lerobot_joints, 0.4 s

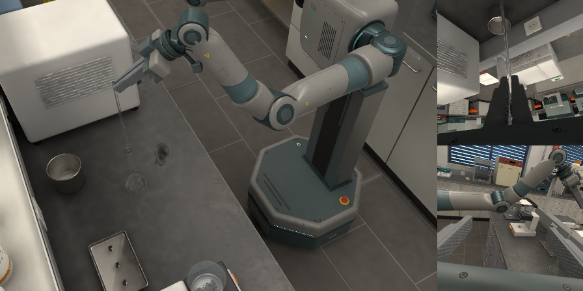R joints 54 44 10 139 -70 75 11, 404 -168 1395, 31 94 -14, 95 -30 7, 128. L joints 87 8 -24 68 39 -98 4, 863 101 1376, 68 -31 -67, 43 90 1, 6. Torso joints 762. Camera 1041 964 2195, -30 -55 -78, -89 46 1
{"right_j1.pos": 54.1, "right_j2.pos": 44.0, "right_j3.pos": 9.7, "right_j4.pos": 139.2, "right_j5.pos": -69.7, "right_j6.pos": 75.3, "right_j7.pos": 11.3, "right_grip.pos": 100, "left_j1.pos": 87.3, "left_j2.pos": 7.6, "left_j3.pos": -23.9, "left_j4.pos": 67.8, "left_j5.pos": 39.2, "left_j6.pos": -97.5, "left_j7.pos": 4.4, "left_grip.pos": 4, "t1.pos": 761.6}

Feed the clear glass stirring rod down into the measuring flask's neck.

{"right_j1.pos": 54.1, "right_j2.pos": 44.0, "right_j3.pos": 9.7, "right_j4.pos": 139.2, "right_j5.pos": -69.7, "right_j6.pos": 75.3, "right_j7.pos": 11.3, "right_grip.pos": 100, "left_j1.pos": 87.1, "left_j2.pos": 7.3, "left_j3.pos": -23.8, "left_j4.pos": 67.2, "left_j5.pos": 38.9, "left_j6.pos": -96.7, "left_j7.pos": 4.8, "left_grip.pos": 0, "t1.pos": 761.6}
